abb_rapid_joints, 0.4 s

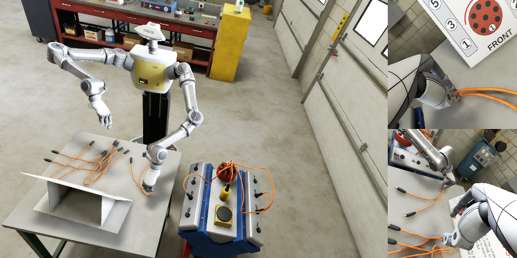R joints 92 68 -87 122 75 -41 31, 626 -111 283, 9 1 -100, 61 79 6, 22, tips 14 24 134, 16 78 136, 7 47 80, -11 43 71. L joints 60 35 -61 67 45 -53 42, 838 197 50, 0 0 -100, -99 14 0, 0, tips 18 -45 134, 18 -55 136, 7 -48 68, -11 -47 61. Torso joints 774. Base. Camera 1546 396 1200, -75 -1 -66, -14 98 14
T_ROB_R: MoveAbsJ [92.1,67.8,-86.7,122.5,75.4,-41.0,31.1], vmax, fine, tool0;
T_ROB_R: g_MoveTo 22.4;
T_ROB_R: Set_thumb [14.2,23.6,134.0];
T_ROB_R: Set_index [16.4,78.0,135.5];
T_ROB_R: Set_middle [6.9,46.6,80.2];
T_ROB_R: Set_ring [-10.5,43.3,71.0];
T_ROB_L: MoveAbsJ [59.8,34.8,-61.1,66.9,45.4,-52.9,41.7], vmax, fine, tool0;
T_ROB_L: g_MoveTo 0.0;
T_ROB_L: Set_thumb [17.6,-44.6,134.2];
T_ROB_L: Set_index [18.4,-55.3,135.6];
T_ROB_L: Set_middle [7.1,-48.4,67.7];
T_ROB_L: Set_ring [-11.3,-46.7,60.5];
Set_torso [774.1];
Set_base [0.0,0.0,0.0];

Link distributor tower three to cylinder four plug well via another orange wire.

T_ROB_R: g_MoveTo 22.6;
T_ROB_R: Set_thumb [14.0,23.8,133.9];
T_ROB_R: Set_index [16.6,77.8,135.0];
T_ROB_R: Set_middle [6.9,46.6,80.7];
T_ROB_R: Set_ring [-10.5,43.3,71.1];
T_ROB_L: MoveAbsJ [59.1,33.0,-61.5,63.4,44.8,-50.4,40.8], vmax, fine, tool0;
T_ROB_L: Set_thumb [22.1,-80.3,115.2];
T_ROB_L: Set_index [25.8,-18.5,114.4];
T_ROB_L: Set_middle [7.1,-48.3,67.4];
T_ROB_L: Set_ring [-11.2,-46.0,60.4];
